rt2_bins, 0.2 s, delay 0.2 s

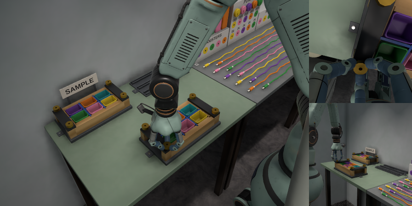R 286 199 860, 0 0 -100, -25 -97 0, 18, tips 0 -17 146, 14 9 145, -16 8 146. Base. Camera -93 534 1496, 59 -46 -67, -65 -76 -5

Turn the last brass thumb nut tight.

0 129 128 128 128 129 117 210 128 123 129 133 131 129 124 131 129 128 128 128
